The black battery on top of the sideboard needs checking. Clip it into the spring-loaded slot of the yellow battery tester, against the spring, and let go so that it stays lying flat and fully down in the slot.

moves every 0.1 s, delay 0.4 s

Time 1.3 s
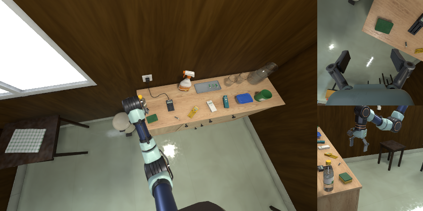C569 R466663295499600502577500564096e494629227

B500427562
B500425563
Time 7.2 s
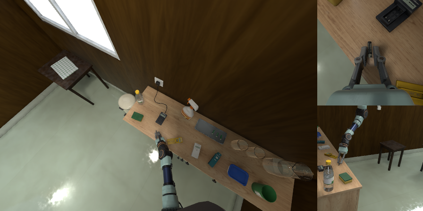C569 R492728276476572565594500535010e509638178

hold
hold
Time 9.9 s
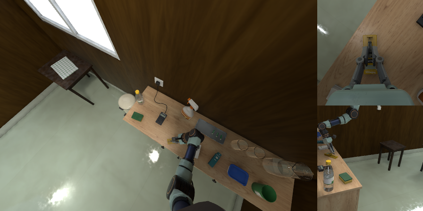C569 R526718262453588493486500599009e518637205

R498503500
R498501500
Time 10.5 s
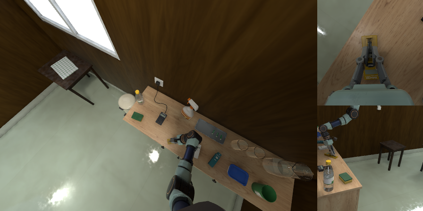C569 R525724262454589496489499599009e518637205

hold
hold
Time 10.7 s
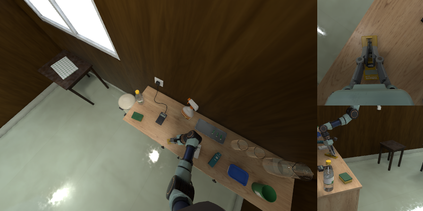C569 R524724262453588496489499599009e518637205

hold
R500500500500500500510
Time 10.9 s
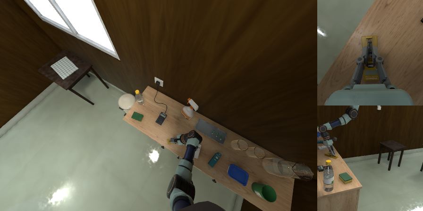C569 R525724262451587495489499599009e519637206

R500500500500500500508
hold
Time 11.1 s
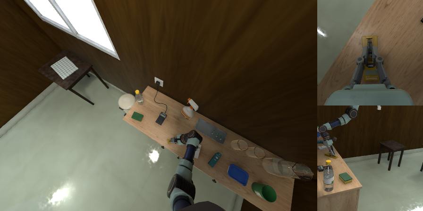C569 R525724262451587495489500599009e519637207

hold
hold
R501497500500499500500
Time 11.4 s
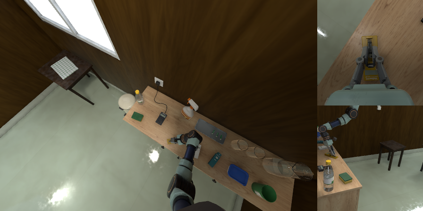C569 R525724262451587495489500599010e519637207

R501494500
R502493500500498501500
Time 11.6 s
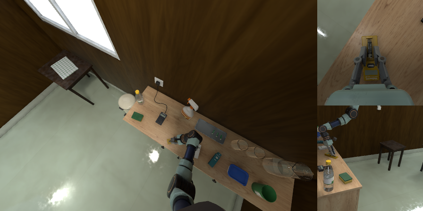C569 R525724262451587495489500599017e519637207

R502494500
hold
hold
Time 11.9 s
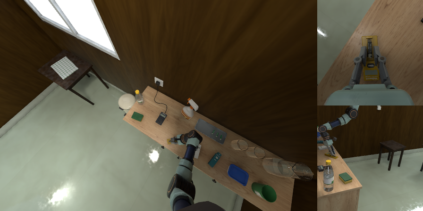C569 R525724262451587495488499599017e519637207

hold
hold
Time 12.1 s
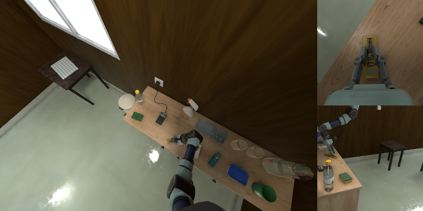C569 R525722262451587494487499599017e519637206

R500500500500499500483
hold
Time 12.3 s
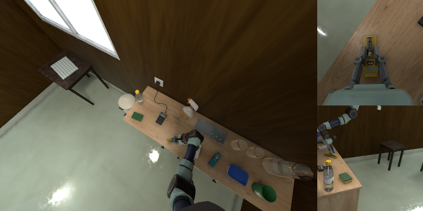C569 R525721262451587494487499599017e519637206

hold
hold
hold
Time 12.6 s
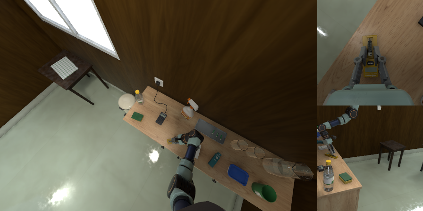C569 R525721262451587494487499599017e519637207

hold
R500501500
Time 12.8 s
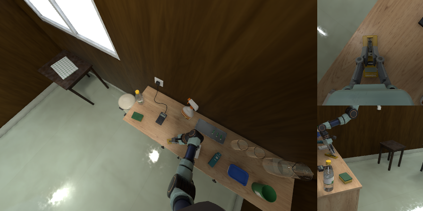C569 R525721262451587494486499599005e519637207

R500502500
R499504500
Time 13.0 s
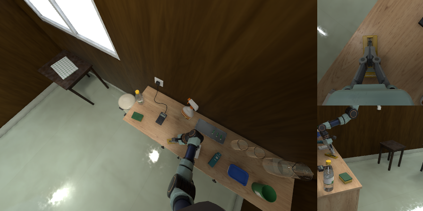C569 R525721262451587493486499599000e519637207

R498505499
R498505498
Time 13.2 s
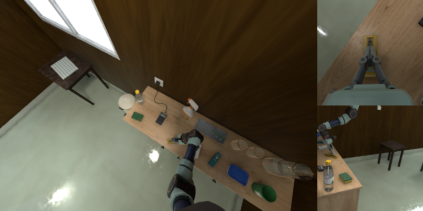C569 R525721262451587493486499599000e519637207

R497507496
R496508495
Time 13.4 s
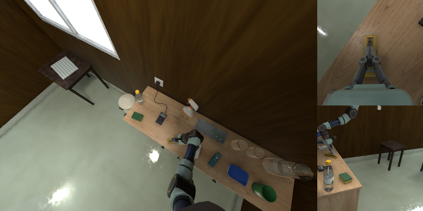C569 R525722262451587494486499599000e519637207

R494511494
R493513493
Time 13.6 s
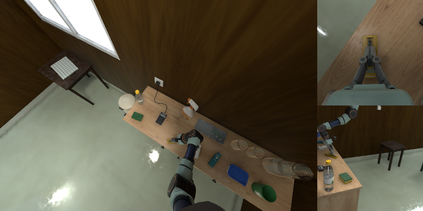C569 R525722262451587494486499599000e519637207

R493513492
hold
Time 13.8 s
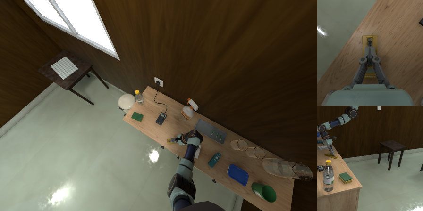C569 R525722262451587494486499599000e519637207

hold
hold
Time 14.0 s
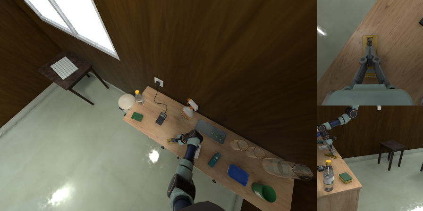C569 R525723262451587494486499599000e519637207

R494512494
R493512494
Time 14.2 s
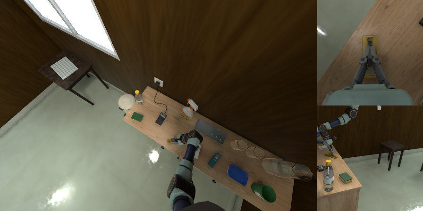C569 R525723262451587494486498599000e519637206

R493513494
R492513493
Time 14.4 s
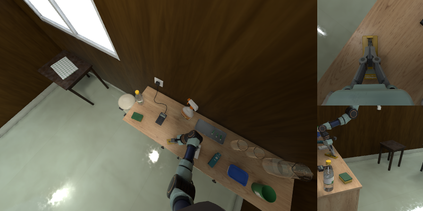C569 R525723262451587494486498599000e519637206

hold
R491514492
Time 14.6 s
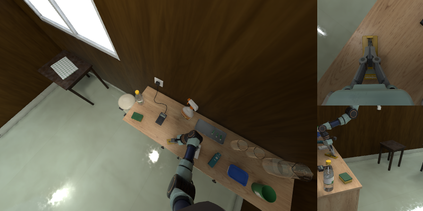C569 R525723262451587494486499599000e519637206

hold
hold
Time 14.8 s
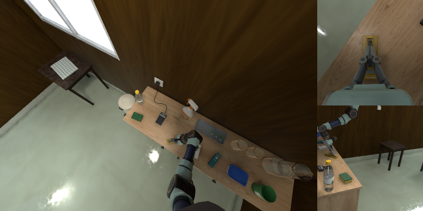C569 R525723262451587494486499599000e519637206

R491511494
R491512494
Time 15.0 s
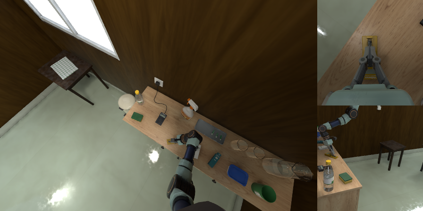C569 R525723262451587494486498599000e519637206

R490513494
R492511495
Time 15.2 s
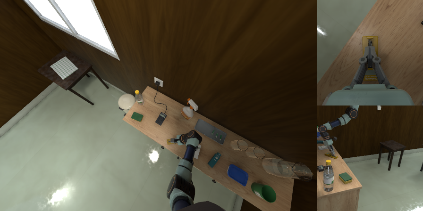C569 R524724262451587494486499599000e519637206

R492512495499500501500
R491512494
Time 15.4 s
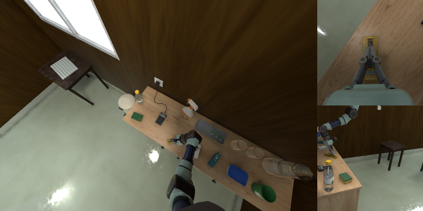C569 R524724261452587494486499599000e518637206

R491513494
R490514494
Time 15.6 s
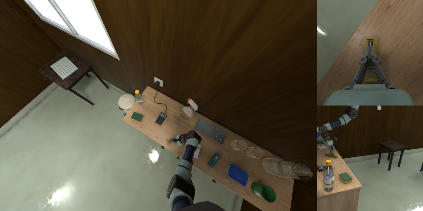C569 R523725261451587494486499599000e518637206

hold
R490514493
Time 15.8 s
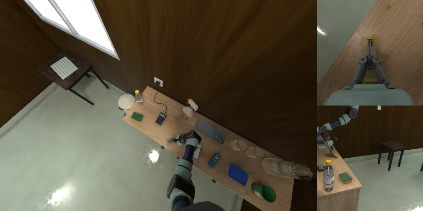C569 R523725261451587494486499599000e518637206

R489513493
R489514493
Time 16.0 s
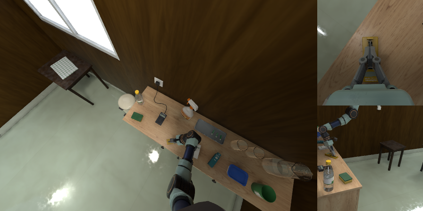C569 R523725261451587494486499599000e518637206

R488514493
hold
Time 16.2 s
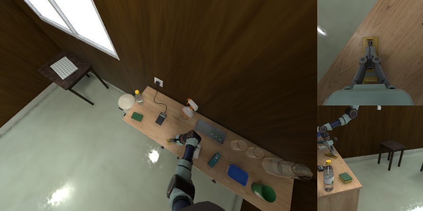C569 R523725261451587494486499599000e518637206

hold
R496503497499500501500
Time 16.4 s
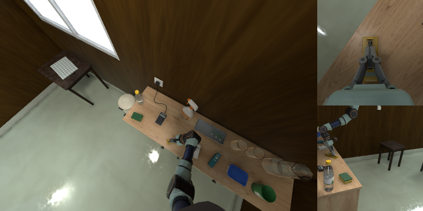C569 R523725261452587494486499599000e518637206

R495504497
R498502499
R501497501
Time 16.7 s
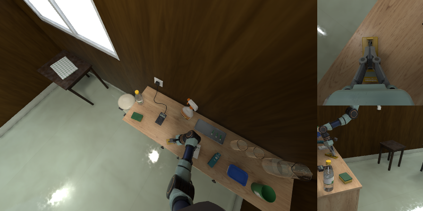C569 R523725261452587494486499599000e518637206

R502488501
R502479501500500501540
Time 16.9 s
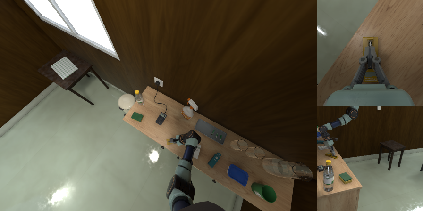C569 R523724261451587494486499599000e518637206

R500474500500500501540
R499471500500500500540
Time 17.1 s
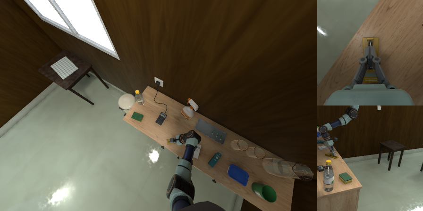C569 R523724261451587493486500599000e518637206

R499476500499500500540
R500482500499500501537
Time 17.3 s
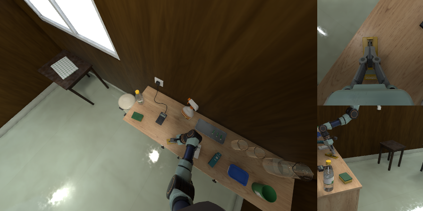C569 R523721262451587494486499599000e518637206

R500491500
hold
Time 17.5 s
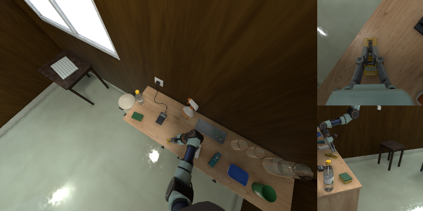C569 R523715262451587494486499599016e517638204

R499500500500500500500
hold
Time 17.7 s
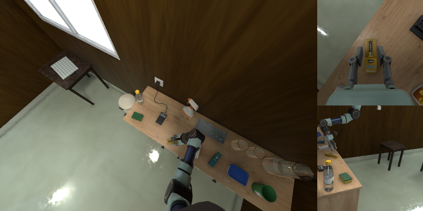C569 R523710262451587493486500599043e516638202

R500501500
hold
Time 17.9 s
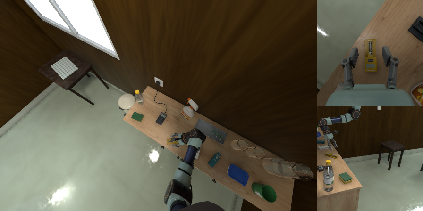C569 R523709262450587493486500599059e516638201

hold
hold
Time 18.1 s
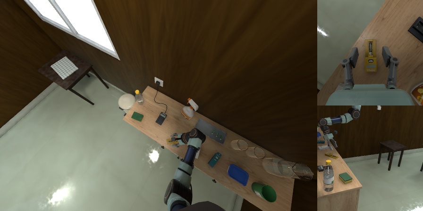C569 R523709262451587493486500599059e516638201

hold
hold
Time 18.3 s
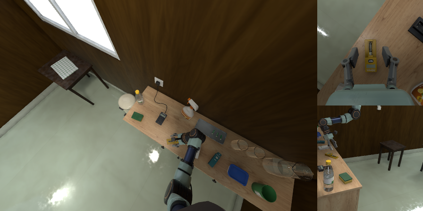C569 R523709262451587493486500599059e516638201

R500500500
hold
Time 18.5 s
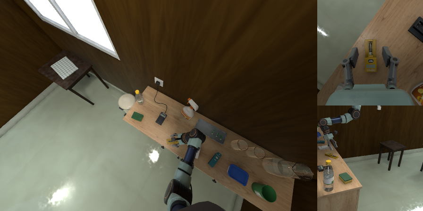C569 R523709262451587493486500599059e516638201

hold
hold
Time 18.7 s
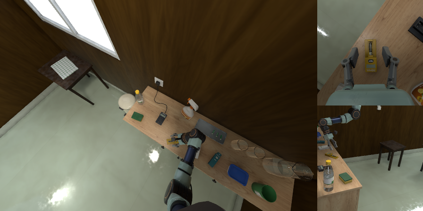C569 R523709262451587493486500599059e516638201

hold
hold
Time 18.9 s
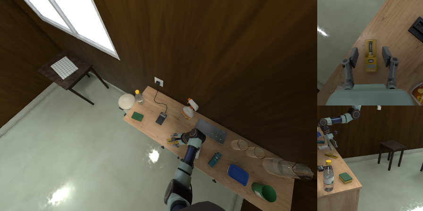C569 R523709262451587493486500599059e516638201

hold
hold
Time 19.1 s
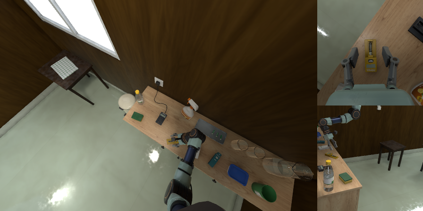C569 R523709262451587493486500599059e516638201

done
